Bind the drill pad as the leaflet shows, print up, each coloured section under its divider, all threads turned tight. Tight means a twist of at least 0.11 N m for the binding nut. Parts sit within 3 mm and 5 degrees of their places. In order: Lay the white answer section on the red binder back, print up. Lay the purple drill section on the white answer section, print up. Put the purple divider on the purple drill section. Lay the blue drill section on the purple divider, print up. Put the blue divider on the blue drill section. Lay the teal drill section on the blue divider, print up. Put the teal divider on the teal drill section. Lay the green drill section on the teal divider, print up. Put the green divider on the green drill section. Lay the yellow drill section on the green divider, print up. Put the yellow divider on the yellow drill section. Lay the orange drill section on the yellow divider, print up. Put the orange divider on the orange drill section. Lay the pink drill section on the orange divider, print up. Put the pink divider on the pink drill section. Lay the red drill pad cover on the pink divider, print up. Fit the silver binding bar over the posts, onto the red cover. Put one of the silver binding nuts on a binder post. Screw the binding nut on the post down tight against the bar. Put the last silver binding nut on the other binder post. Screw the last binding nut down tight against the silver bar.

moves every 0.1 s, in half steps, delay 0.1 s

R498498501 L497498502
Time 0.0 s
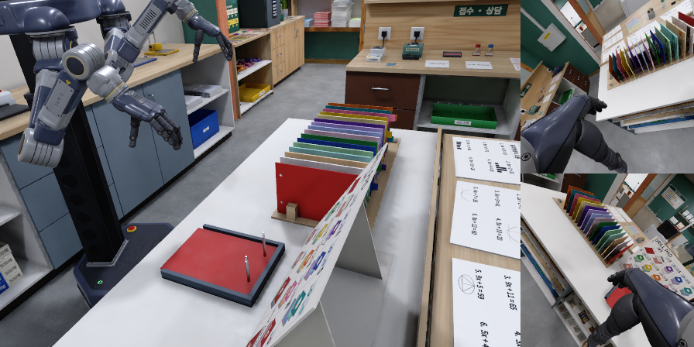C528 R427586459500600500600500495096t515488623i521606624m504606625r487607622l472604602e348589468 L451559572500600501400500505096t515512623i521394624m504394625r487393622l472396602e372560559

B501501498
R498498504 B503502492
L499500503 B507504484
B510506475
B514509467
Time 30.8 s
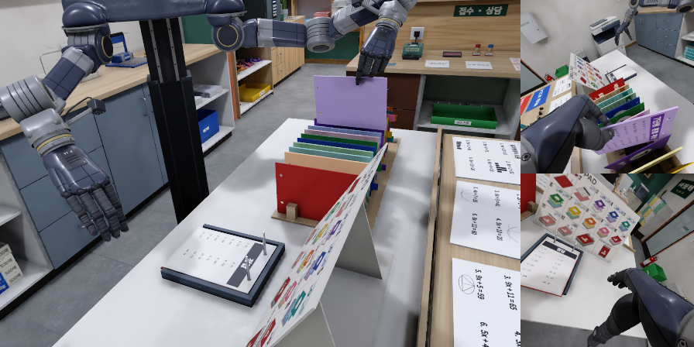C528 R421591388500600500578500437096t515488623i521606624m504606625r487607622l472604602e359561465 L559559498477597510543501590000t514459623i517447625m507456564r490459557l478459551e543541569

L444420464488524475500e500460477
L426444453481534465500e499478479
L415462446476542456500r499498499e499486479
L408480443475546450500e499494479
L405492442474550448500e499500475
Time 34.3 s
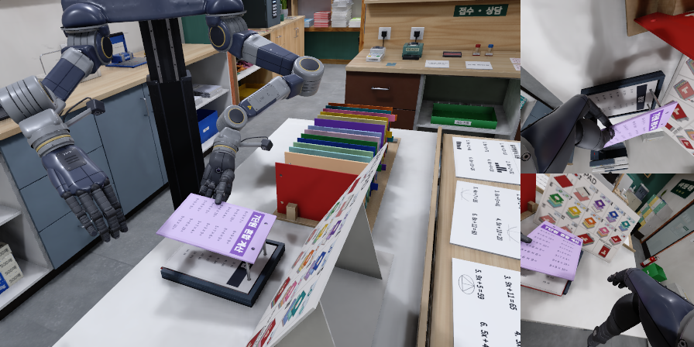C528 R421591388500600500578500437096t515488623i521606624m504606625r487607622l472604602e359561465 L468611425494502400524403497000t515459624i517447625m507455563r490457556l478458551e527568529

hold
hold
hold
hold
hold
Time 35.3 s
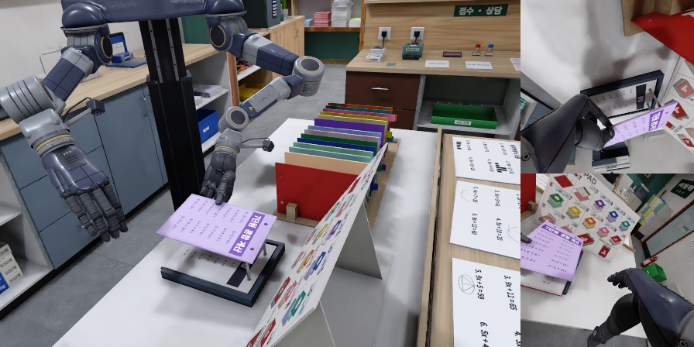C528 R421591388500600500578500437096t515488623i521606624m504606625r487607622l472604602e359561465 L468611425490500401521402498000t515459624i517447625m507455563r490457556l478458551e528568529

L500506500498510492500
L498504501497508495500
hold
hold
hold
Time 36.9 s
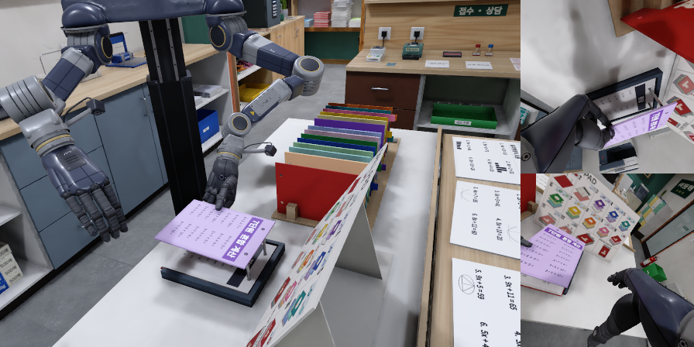C528 R421591388500600500578500437096t515488623i521606624m504606625r487607622l472604602e359561465 L467615425485499401516401499000t515459624i517447625m507455563r490457556l478458551e527568529

L499512503
L499516503502500499500
L501518502
L501518502504500500500
L499520503505500501500
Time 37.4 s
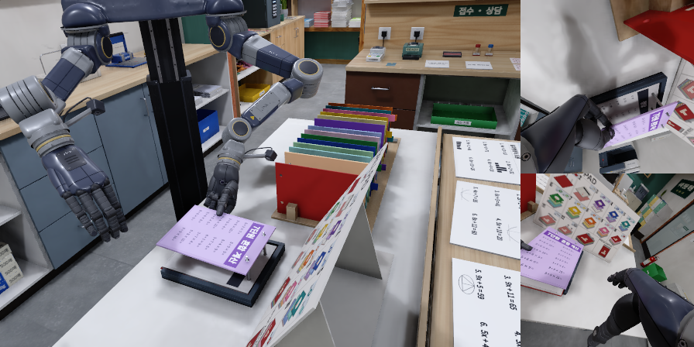C528 R421591388500600500578500437096t515488623i521606624m504606625r487607622l472604602e359561465 L468620425485501401516401496000t515459624i517447625m507455563r490457556l478458551e526569529

L498518501504500500500
L498516501504500500500t507472486
L498510501504500500500
L499504503
L501500502
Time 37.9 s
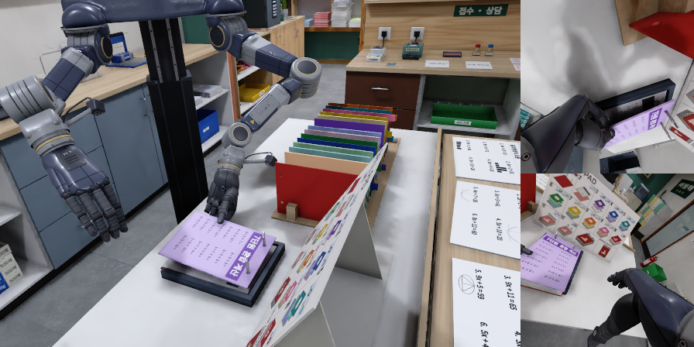C528 R421591388500600500578500437096t515488623i521606624m504606625r487607622l472604602e359561465 L467624425485505401516402492000t516460624i517447625m507455563r490457556l478458551e526568526

L501498502500500500500
hold
hold
hold
L499498503502500499500t503485494i503515493
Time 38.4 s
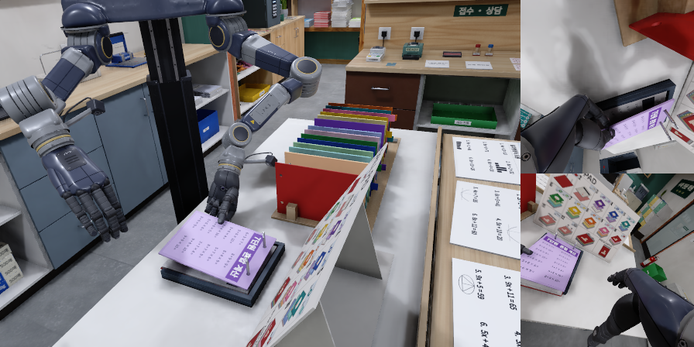C528 R421591388500600500578500437096t515488623i521606624m504606625r487607622l472604602e359561465 L467624425485505401516402492000t516460624i517447625m507455563r490457556l478458551e526568526

L498500501505502497500t501500500i500501500
L497502499516508488500t500501500i499499500
L501504497530512480500t499502500i498498500e480396426
L502502496538512473500t500503499i499497499e466400427
L501504497541514471500t500504500i499496500m500500502r500501502l500501501e455424436
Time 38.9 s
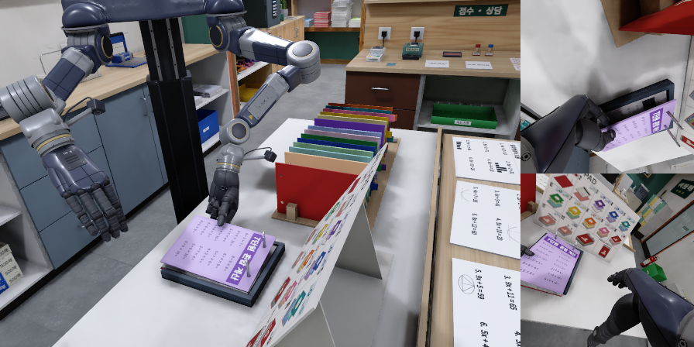C528 R421591388500600500578500437096t515488623i521606624m504606625r487607622l472604602e359561465 L468626424480527406501404472000t516463624i516444625m507455562r490457556l478458551e522550514

L499504503539514475500i499495499m500501507r501504504l501502505
L500500507533512481500i499496500m500501505r500501505l500501504
L504500519521508488500m500502505r500501503l501502504
L510500529509502495500t499501500m500502504r500499504l501501504
L514488531502498499500r500499504l501501504
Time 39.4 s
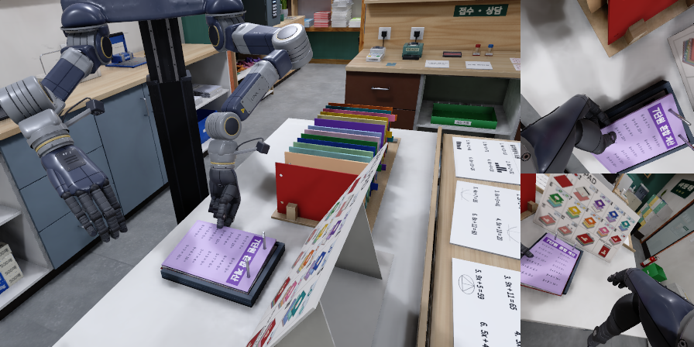C528 R420591388500600500578500437096t515488623i521606624m504606625r487607622l472604602e359561465 L468627427478552417483414451002t516466624i516440625m507458570r490459561l479461556e517542508

L513470530499494503500m500500502r500499503
Re503498501 L504438519501486509500i500501500m500499502r500500502e517464518
L500408507500478516500l500500501e515452517
L497392502502464522500r500501501e513450518
L495388503501452530500m499499501r500501501e511456519
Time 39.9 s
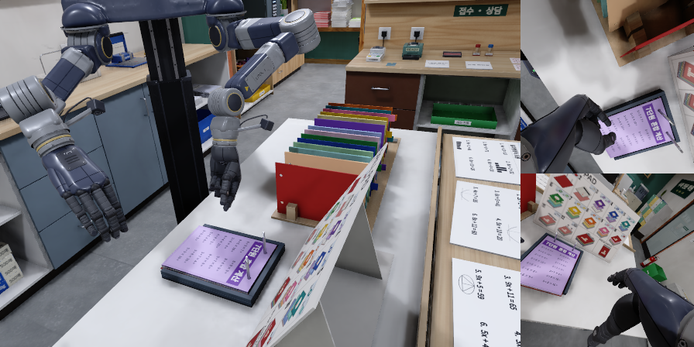C528 R421591388500600500578500437096t515488623i521606624m504606625r487607622l472604602e359561465 L470609431488550415502414449003t515466624i515439625m507457573r490459565l479461560e522531513

L496396505501442534500m499499501e512462521
L500410507504436539500e508468518
L515434517505432541500e516474528
L533458532506432543500e529488541
L554476552508432542500e544496562
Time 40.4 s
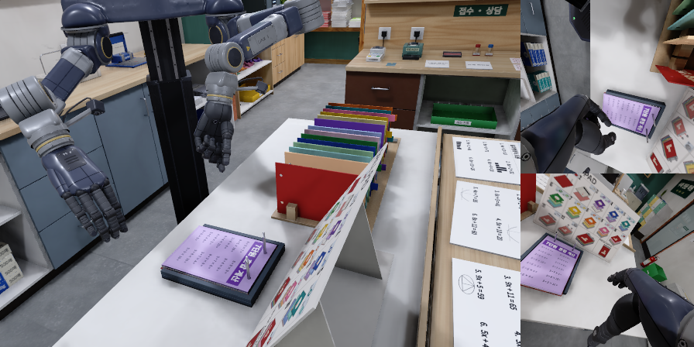C528 R420591388500600500578500437096t515488623i521606624m504606625r487607622l472604602e359561465 L474588435520556420559428464003t515466624i515439625m506457574r490460566l479461560e527522521

L573490569511432542500e553510582
L588496578514432543500e559536600
L595496583515434542500e551536610
L600496583520434542500e537524610
L601496580523436542500e525518606
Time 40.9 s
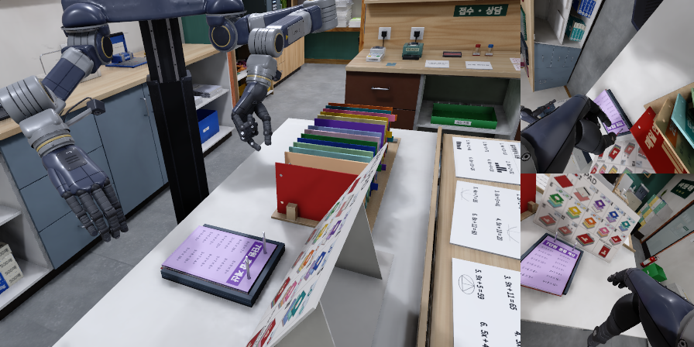C528 R421591388500600500578500437096t515488623i521606624m504606625r487607622l472604602e359561465 L499587457536578449592461506003t515466624i515439625m506457574r490460566l479461560e541528549

L602496579523438542500e515518600
L605496580525438543500e507520595
L607496579526438545500e500518579
L607496576526440545500e496512568
L607498576528440544500e494514550
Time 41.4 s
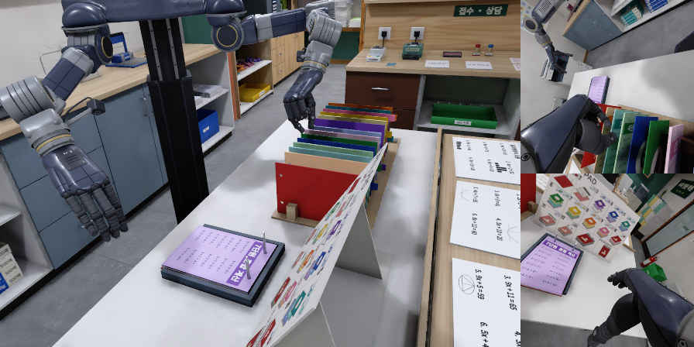C528 R421591388500600500578500437096t515488623i521606624m504606625r487607622l472604602e359561465 L528587479517598487584492554003t515466624i516439625m506457574r490460566l479461560e542532574

L610498577527442542500e495510538
L610498577525446539500e496510525
L607500576523452535500e498508513
L595502567517460529500e502508499
L579500556512470521500e501502495
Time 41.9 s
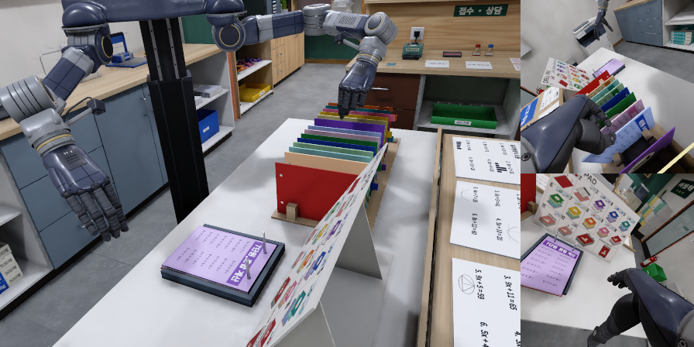C528 R421591388500600500578500437096t515488623i521606624m504606625r487607622l472604602e359561465 L556587500482598509550501587003t515466624i516439625m506457574r490460566l479461560e541535582

L554506540509482511500e505508488
L531516526506492506500e501510490
L513526513
L502530503502498499500
L498522501
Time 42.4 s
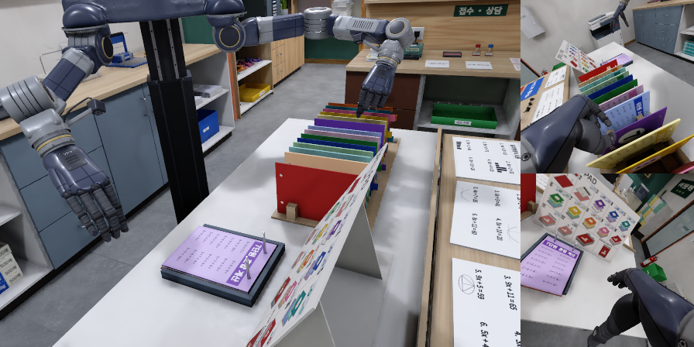C528 R421591388500600500578500437096t515488623i521606624m504606625r487607622l472604602e359561465 L564592506474596511541500591003t515466624i516439625m506457574r490460566l479461560e541539581

hold
hold
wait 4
L496498500
hold
L496498500
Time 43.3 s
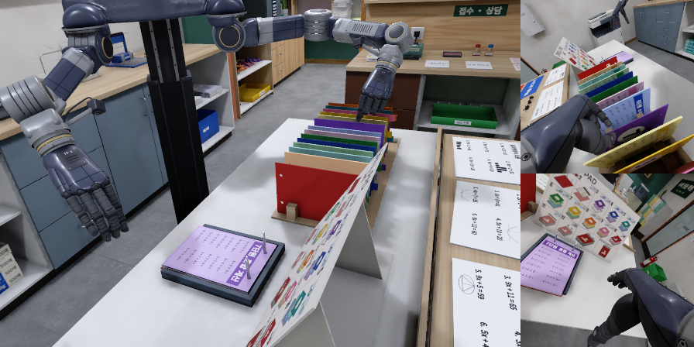C528 R421591388500600500578500437096t515488623i521606624m504606625r487607622l472604602e359561465 L564594506475596512541500591003t515466624i516439625m506457574r490460566l479461560e541539581

hold
hold
L497504502
L497512502
L498522501
L498526501
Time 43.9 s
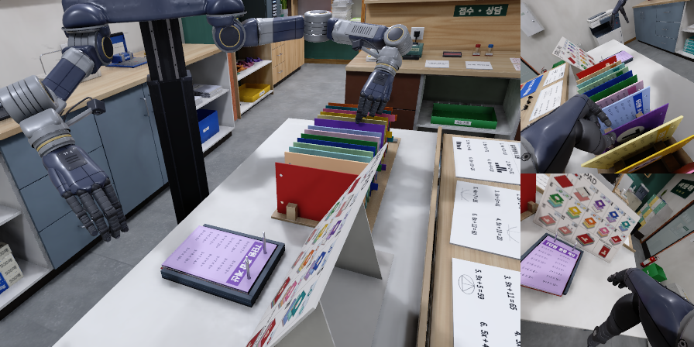C528 R421591388500600500578500437096t515488623i521606624m504606625r487607622l472604602e359561465 L564596506475596512541500591003t515466624i516439625m506457574r490460566l479461560e541541581

L497522502
L497516502
hold
hold
hold
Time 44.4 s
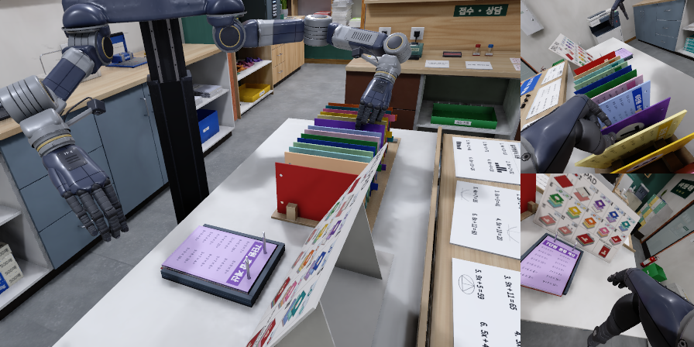C528 R421591388500600500578500437096t515488623i521606624m504606625r487607622l472604602e359561465 L564600506475596511541500591003t515466624i516439625m506457574r490460566l479461560e541543581

Lt500496500i500504500
hold
Lt500496500i500505500
Lt500496500i501505500
Li501505500
Lt500497501i501505500
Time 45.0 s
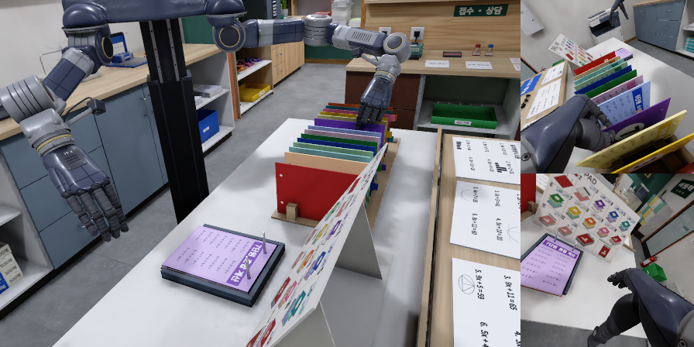C528 R421591388500600500578500437096t515488623i521606624m504606625r487607622l472604602e359561465 L564600506475596511541500591000t515461624i516446626m506457574r490460566l479461560e541543581

L498494501t500498499i500504499
L498486501t502489495i502512495m500500498r500500498l500500498
L497458502497502499500t502480491i503519491m500500497r500500497l501500497e502474499
L497422502t503478490i504520490m500500497r500500497
L496388500497504495500i503520490m500500497r500500497l501499497
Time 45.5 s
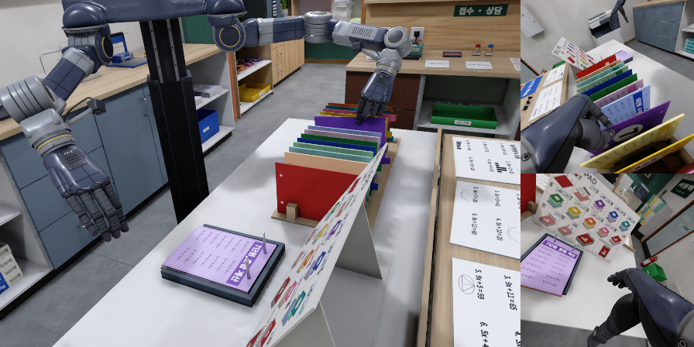C528 R421591388500600500578500437096t515488623i521606624m504606625r487607622l472604602e359561465 L564591506475596511542501591000t516460624i518449625m506456571r490460563l479461557e541538582

L493366500495510491500m501500497r500500497e495434499
L485358495489518486500m501500497r500500497l500500498e492430498
L473358486483526475500m500500497r500500497l500500498e490436499
L460372475478536467500e494466497
L446394464472542461500m500500497r500499497l500499498e500496496
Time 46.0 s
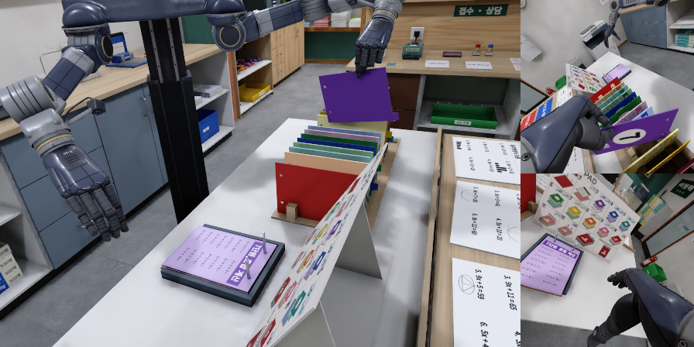C528 R421591388500600500578500437096t515488623i521606624m504606625r487607622l472604602e359561465 L560555502496600501559502580000t515459623i517448625m506456567r490460559l479460554e539523582

L435424452469548455500e508522486
L425452444467550452500e508520486
L420478438467552452500m500499498r499499499l500499499e506516487
L416494436469552451500e505512485
L413504435470552448500e507516480
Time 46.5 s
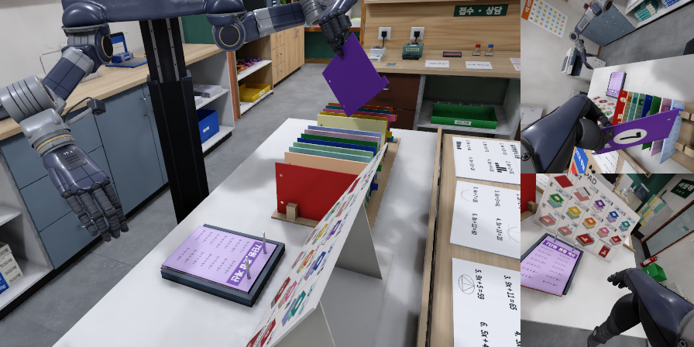C528 R421591388500600500578500437096t515488623i521606624m504606625r487607622l472604602e359561465 L542543485531588465588487546000t515459623i517448625m507455563r490458557l478459552e541526580

L414510437470552448500r500498499l500499499e507516473
L417518438470552448500e508520470
L419530437470552446500e508524463
L419548437470552446500e508530463
L420566438472552445500e507536461
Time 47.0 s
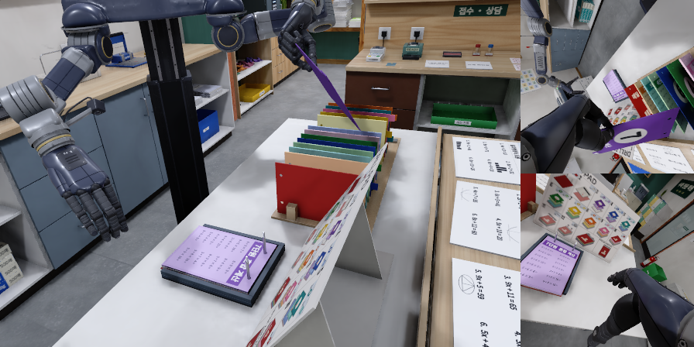C528 R421591388500600500578500437096t515488623i521606624m504606625r487607622l472604602e359561465 L520550465541553426585449510000t515459623i517448625m507455563r490457556l478458551e542532572

L420578438474552444500e506540450
Re502496499 L420590438474552444500e504544447
Re500496500 L420598438472552445500e499546443
L421602440474552444500
L421600440476548447500
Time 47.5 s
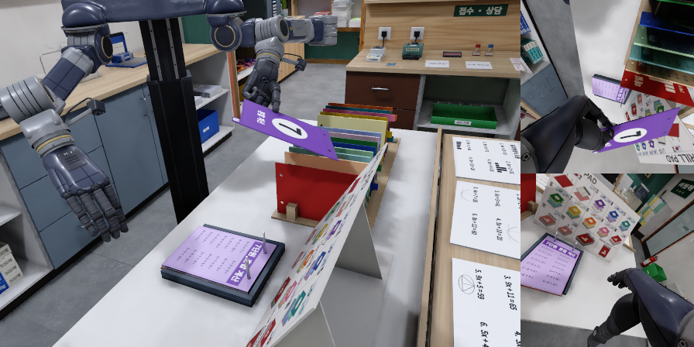C528 R421591388500600500578500437096t515488623i521606624m504606625r487607622l472604602e359561465 L497572447515514402548412495000t515459623i517448625m507455563r490457556l478458551e543544557

L421602437479542452500
L422600439482534462500
L426596441487524470500
L433586449493516481500
L443574459497508490500
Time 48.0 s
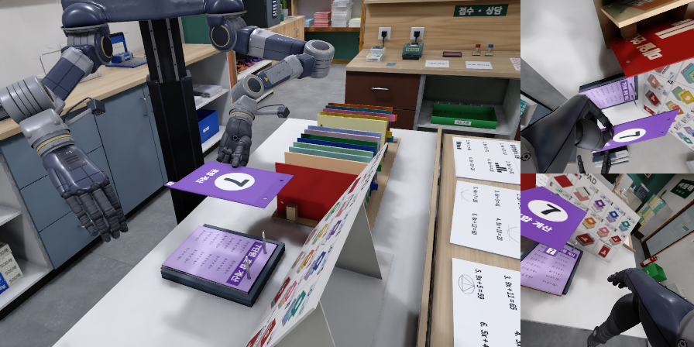C528 R421591388500600500578500437096t515488623i521606624m504606625r487607622l472604602e359561465 L474596431487498401516401500000t514459623i517448625m507455563r490457556l478458551e534561537

L459558470
L474542480
L488526488t505480491
L495514496
L500506500
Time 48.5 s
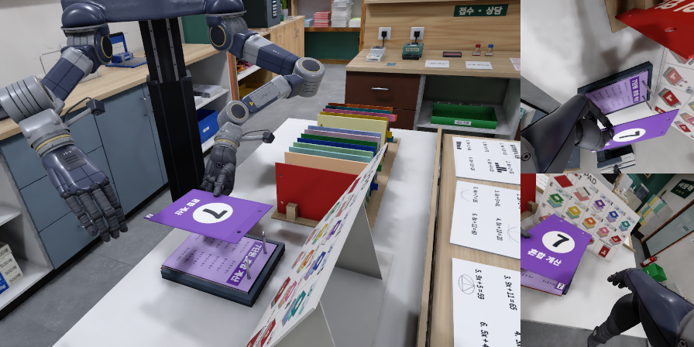C528 R421591388500600500578500437096t515488623i521606624m504606625r487607622l472604602e359561465 L467606425487497401515401501000t515459623i517448625m507455563r490457556l478458551e528570531

hold
hold
hold
L501498502499500498500
hold
hold
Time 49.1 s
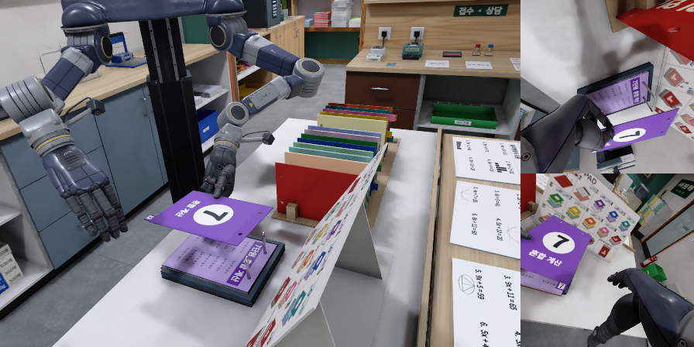C528 R421591388500600500578500437096t515488623i521606624m504606625r487607622l472604602e359561465 L468607425487497401514401501000t515459623i517448625m507455563r490457556l478458551e527570531

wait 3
L498500501
L498498501501500502500
L499492503505498501500
L498494504508496502500
L497508502514496504500
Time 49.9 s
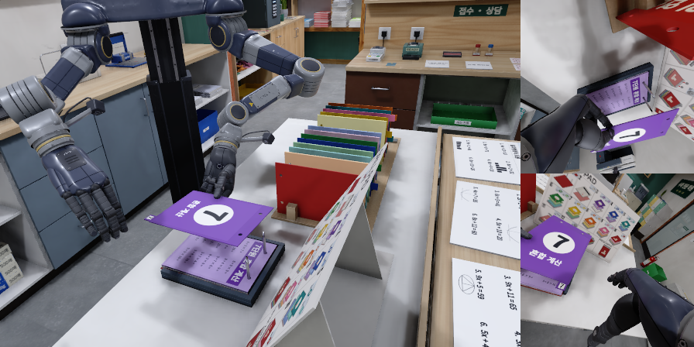C528 R421591388500600500578500437096t515488623i521606624m504606625r487607622l472604602e359561465 L468606425488500401515401498000t515459623i517448625m507455563r490457556l478458551e528568529

L498524501515494505500e493496483
L499532503511494503500e489510490
L498528504508498502500e490514494
L499514503e495504496
L499502503500500500500e498498497
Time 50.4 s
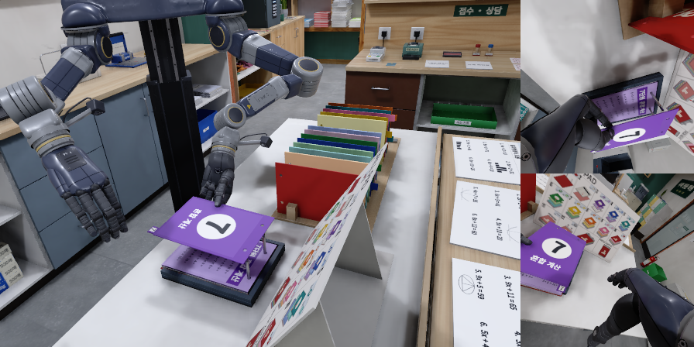C528 R421591388500600500578500437096t515488623i521606624m504606625r487607622l472604602e359561465 L467613425491510401518402488000t515459623i517448625m507455563r490457556l478458551e526568527

L501498502
hold
hold
hold
hold
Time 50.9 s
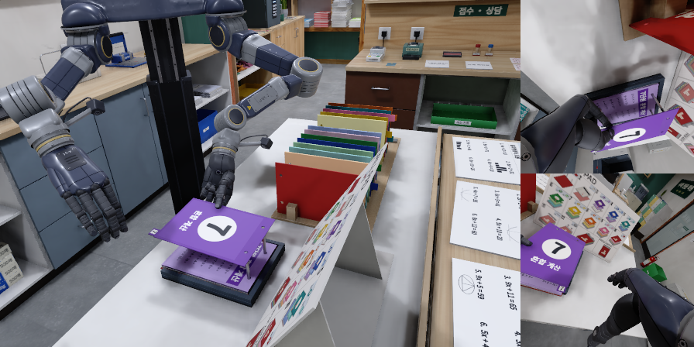C528 R421591388500600500578500437096t515488623i521606624m504606625r487607622l472604602e359561465 L467613425491510401518402489000t515459623i517448625m507455563r490457556l478458551e526568527

hold
hold
hold
L501498502
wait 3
L499502503
L499504503
L501506502
L501506502
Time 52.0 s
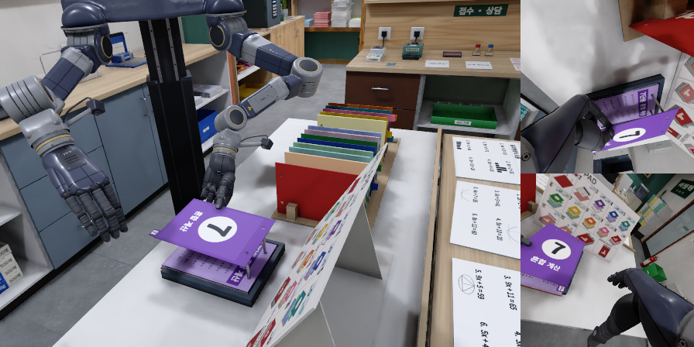C528 R421591388500600500578500437096t515488623i521606624m504606625r487607622l472604602e359561465 L468614425491510401518402489000t515459623i517448625m507455563r490457556l478458551e526569527

L499504503
L499504503
L499508503
L499512503
L499516503
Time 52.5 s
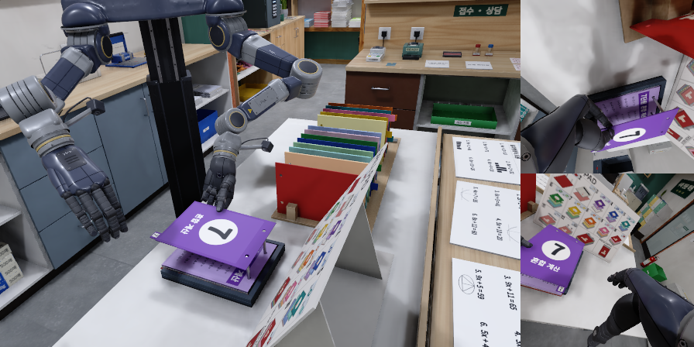C528 R421591388500600500578500437096t515488623i521606624m504606625r487607622l472604602e359561465 L468616425491510401518402489000t515459623i517448625m507455563r490457556l478458551e525570527

L499518503503500501500
L501518502504500500500
L500518500504500500500
L498518501504500500500
L500516500507500500500
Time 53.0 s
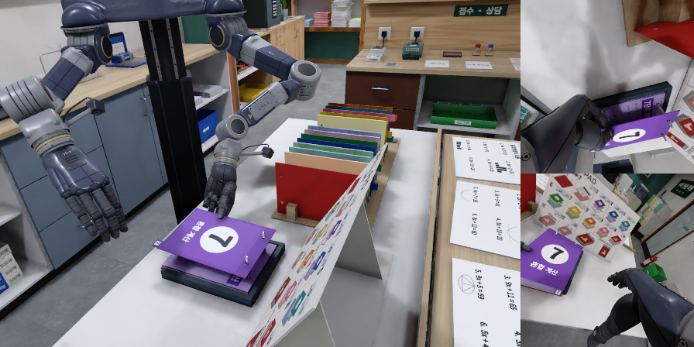C528 R421591388500600500578500437096t515488623i521606624m504606625r487607622l472604602e359561465 L468621425491513401518403486000t515459623i517448625m507455563r490457556l478458551e524571526

L501510502
L501504502t506480492
hold
hold
hold
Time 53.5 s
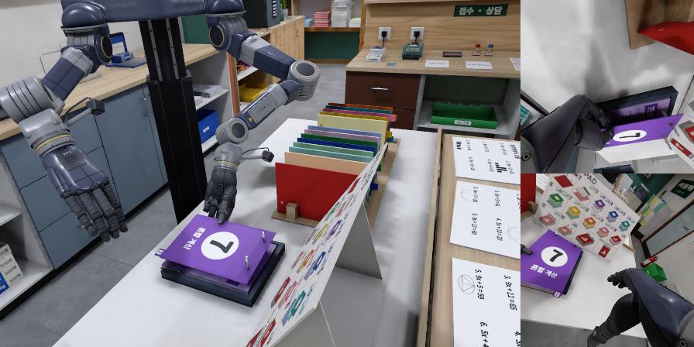C528 R421591388500600500578500437096t515488623i521606624m504606625r487607622l472604602e359561465 L468624425491516402518403483000t515459624i517448625m507455563r490457556l478458551e524570526

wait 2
L500500500502500499500t503489496i502510496
L500500500505502497500t500501500i500501500
L500502500514510489500t500502500i500499500
L501502497523518480500t500503500i499498499
L501502497530524473500t501503500i500497499
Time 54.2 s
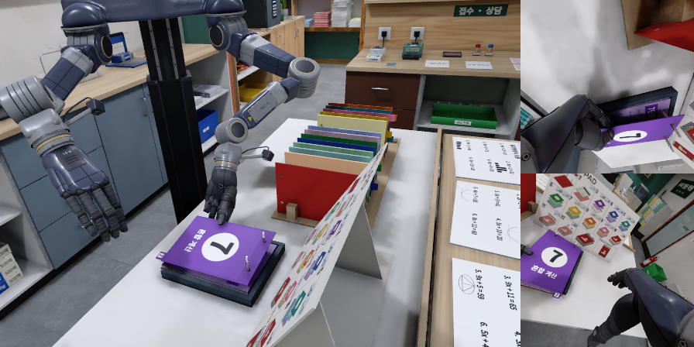C528 R421591388500600500578500437096t515488623i521606624m504606625r487607622l472604602e359561465 L468625425488524404511404475000t514461624i517447625m507455563r490457556l478458551e523562519

L501502497535524473500t501505500i499494500m500500502r500501502l500501501
L499502503531522475500i499494501m500501505r500504504l501503503
L501502509524518481500m500501504r500501505l501502506
L507500519513510490500m500501506r500501503l501502505
L510498529505502497500t500500501m500500505r500499504l500500502
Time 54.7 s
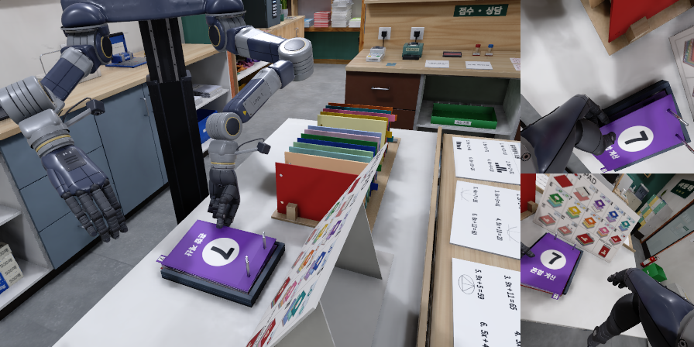C528 R421591388500600500578500437096t515488623i521606624m504606625r487607622l472604602e359561465 L468627426478551417484414452003t515466624i516440626m507456568r490459560l478460555e519550510

L511490531502496499500m500500505r500499503l500500502
L511478526499492503500r500499503
L505456516500484507500m499500502r500500502l501501502
L500434507500474512500l500500502
L495416503500462516500m500500501r500501501
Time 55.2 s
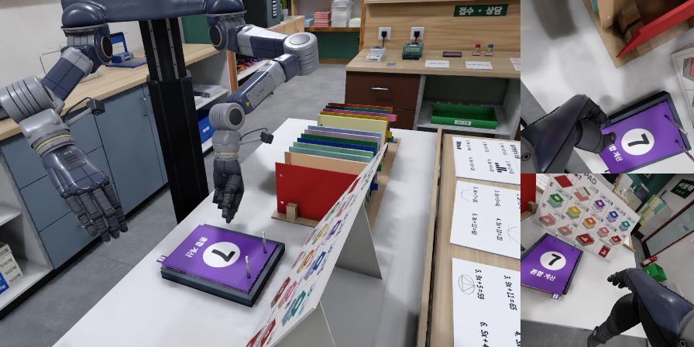C528 R421591388500600500578500437096t515488623i521606624m504606625r487607622l472604602e359561465 L471620431484551416491414450003t515466625i515440626m506457574r490458564l479461558e523546514

L494406501501448521500r500501501l500500501e500460496
L491402501502438527500e494458490
L491402501503432528500r500501501e487464487
L493410500504428530500e484466484
L496420500505426532500
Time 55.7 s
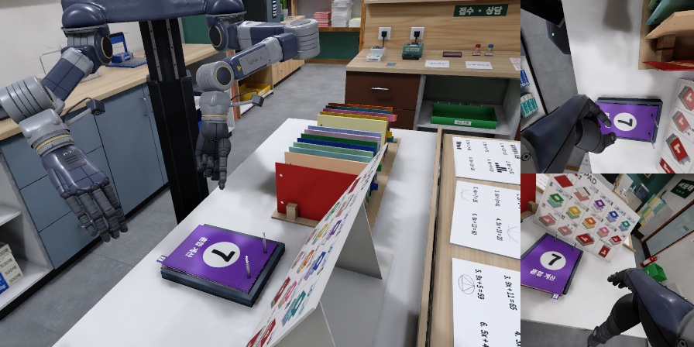C528 R421590388500600500578500437096t515488623i521606624m504606625r487607622l472604602e359561465 L470595431519553417537418456003t515466625i515440626m506457574r490460566l478461560e522536512

L507436508507428535500
L520452518509428534500
L544470535510430536500e526496529
L562482550511432538500e544502551
L578490561512434540500e555516570
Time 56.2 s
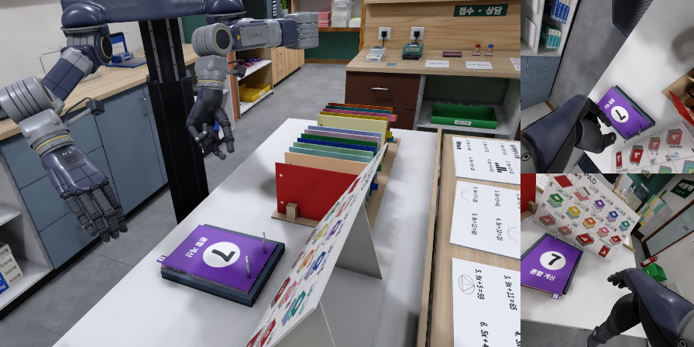C528 R420591388500600500578500437096t515488623i521606624m504606625r487607622l472604602e359561465 L478582437546571446580441491003t515466625i515440626m506457574r490460566l478461560e527533518

L589494568514434540500e554520580
L594496570515436542500e552524592
L597498570515438542500
L601496568516438544500
L601500568516440544500e525534594
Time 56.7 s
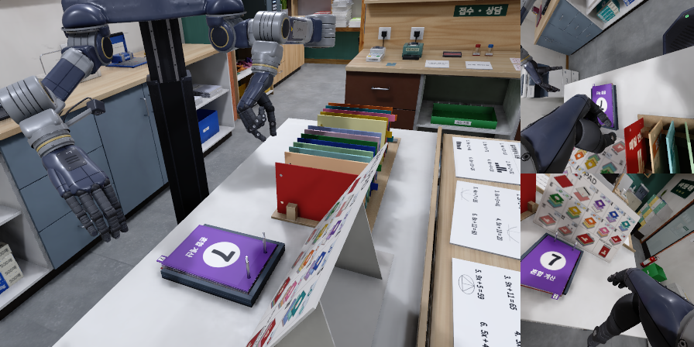C528 R421591388500600500578500437096t515488623i521606624m504606625r487607622l472604602e359561465 L502581457535592484589473538003t515466625i515440626m506457574r490460566l478461560e540541544

L602504567517440545500e516534586
L606510565517442545500e508534581
L605516564515446542500e502534571
L605522564515450538500e498530559
L605526564512458532500e495526547
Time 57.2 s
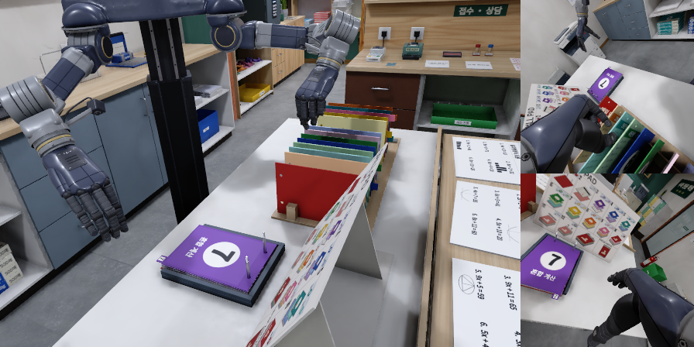C528 R421591388500600500578500437096t515488623i521606624m504606625r487607622l472604602e359561465 L530584475495600508562497578003t515466625i515440626m506457574r490460566l478461560e542550566

L603526560510466524500e495520531
L594526556506476515500e497512518
L580524548505486509500e499504505
L558520535e501496497
L537514523e500498496
